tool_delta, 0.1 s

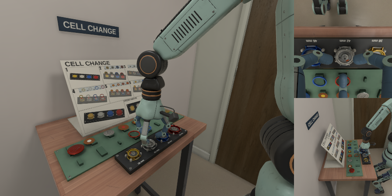R 16 280 400, -1 100 0, -97 -1 -25, 44, tips 0 -30 132, 26 15 132, -26 15 132. Base. Camera 1179, 1 31 95, 100 -3 0

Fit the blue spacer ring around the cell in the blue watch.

R464494491500500500501t500500500i500499500m500499500 B500500500
